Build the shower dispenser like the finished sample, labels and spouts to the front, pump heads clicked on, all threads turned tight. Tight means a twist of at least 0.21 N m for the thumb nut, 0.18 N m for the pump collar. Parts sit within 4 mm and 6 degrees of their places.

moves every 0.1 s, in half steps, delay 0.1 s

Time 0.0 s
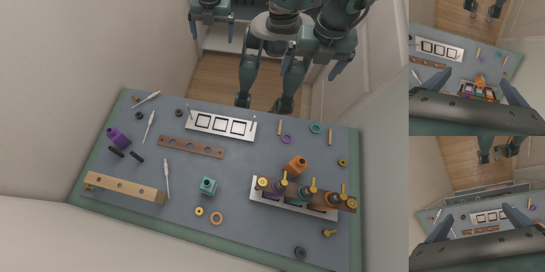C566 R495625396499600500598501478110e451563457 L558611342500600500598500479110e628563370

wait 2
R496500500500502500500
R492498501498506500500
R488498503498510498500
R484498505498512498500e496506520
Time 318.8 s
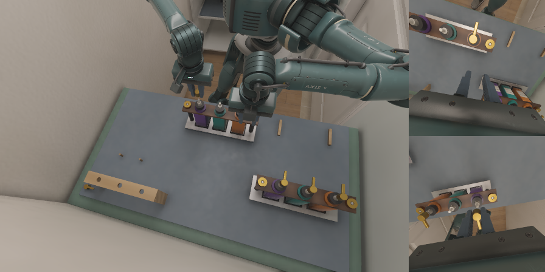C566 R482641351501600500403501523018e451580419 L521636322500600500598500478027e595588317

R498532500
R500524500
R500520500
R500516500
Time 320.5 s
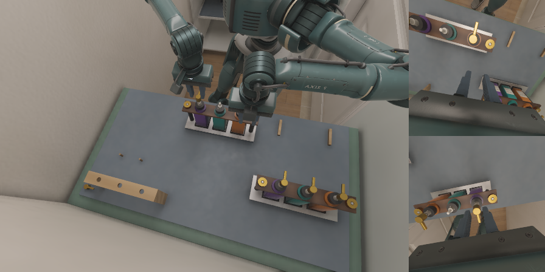C566 R481641351501600499403501523027e450580419 L521636322500600500598500478027e595588317

hold
R500500500500500500480
hold
hold
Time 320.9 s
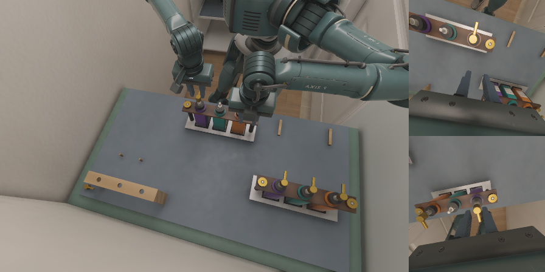C566 R481640351501600499403501523016e450580419 L521636322500600500598500478027e595588317

hold
hold
hold
R500502500
R500510500
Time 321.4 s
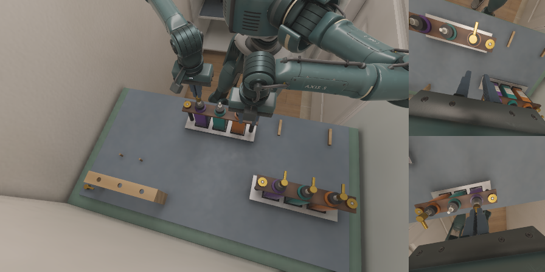C566 R481641351501600499403501523004e450580419 L521636322500600500598500478027e595588317

R500518500
R500520500
R500522500
R500530500
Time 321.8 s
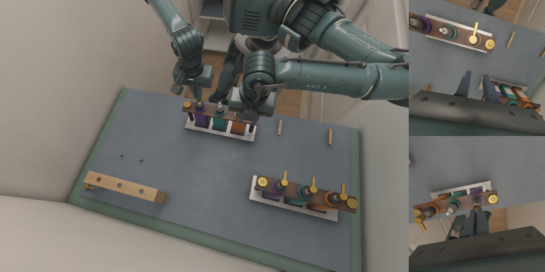C566 R482643351501600498403501523004e450581419 L521636322499600499598500478027e595588317

R500534500
hold
R500526500
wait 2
R500510500
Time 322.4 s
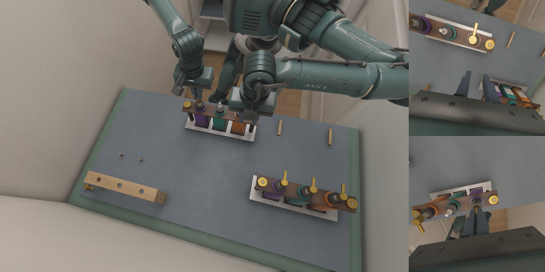C566 R482644351501600498403501523004e450581419 L521636322499600499598500478027e595588317

R500496500502500500537
R500494500
R500494500
hold
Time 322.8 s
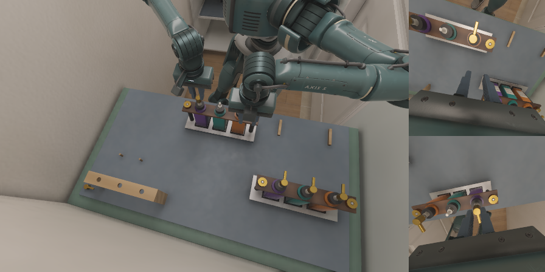C566 R482643351500600499403501523026e450581419 L521636322500600500598500478027e595588317

hold
hold
R500502500500498500500
R500510500500486500500
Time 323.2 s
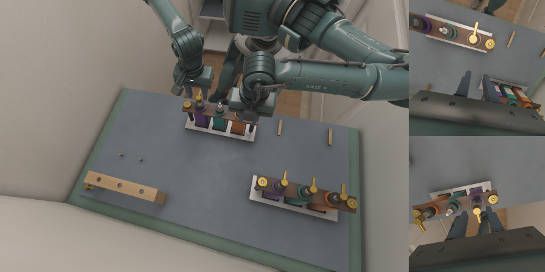C566 R481643351501600499403501522041e450581419 L521636322500600500598500478027e595588317

R500520500500470500500
R500530500500452500500
R500538500500440500500
R500538500500442500500
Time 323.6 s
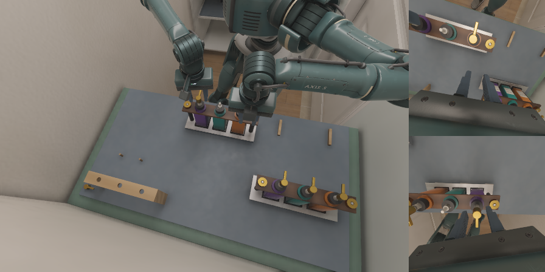C566 R482649351501600499401501489041e448586418 L521636322500600500598500478027e595588317

R500534500500454500500
R500532500500472500500
R500530500500488500483
R500518500
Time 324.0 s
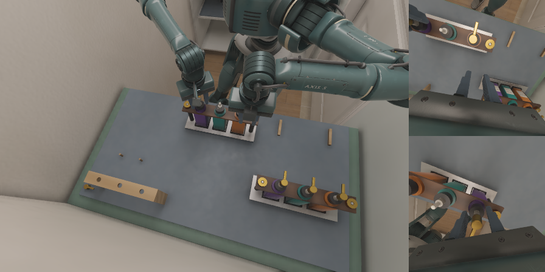C566 R482656351501600499406501466037e448590417 L521636322500600500598500478027e595588317

hold
hold
hold
R500500500500504500500
R500500500500516500490
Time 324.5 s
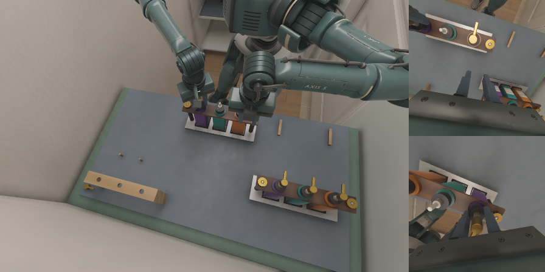C566 R482657351501600499406500466031e448591417 L521636322500600500598500478027e595588317

R500500500500554500500
R500500500500592500500e508480501
R500500500500594500500
R500500500500578500500
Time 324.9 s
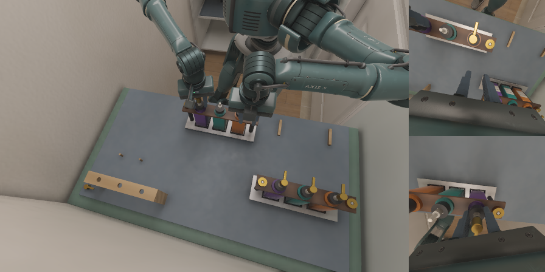C566 R482657351501600499400501510032e449588417 L521636322500600500598500478027e595588317

R500500500500548500490
hold
hold
hold
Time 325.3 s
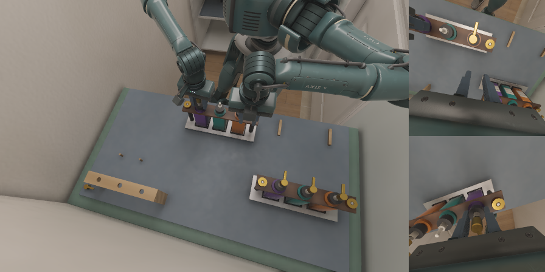C566 R482657351500600499407501537032e449587417 L521636322500600500598500478027e595588317

hold
R500500500500502500510
R500500500500502500509
hold
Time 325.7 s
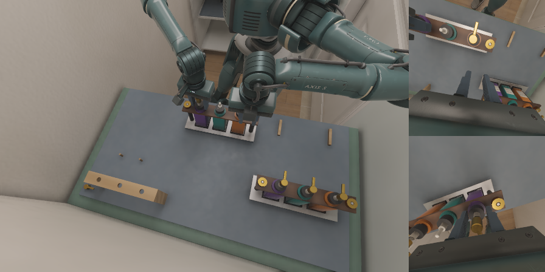C566 R482657351501600499407501537041e449587417 L521636322500600500598500478027e595588317

hold
R500490500500496500500
R500474500500486500500
R500462500500480500500
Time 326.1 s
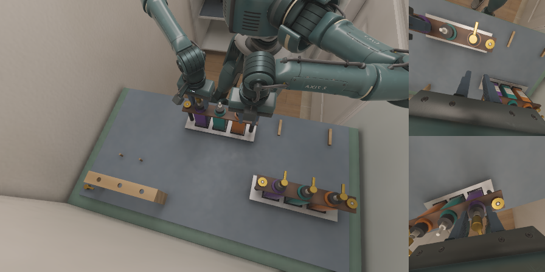C566 R482654351501600499406501533041e449586418 L521636322500600500598500478027e595588317

R500460500500480500500
R500468500500484500500
hold
R500498500
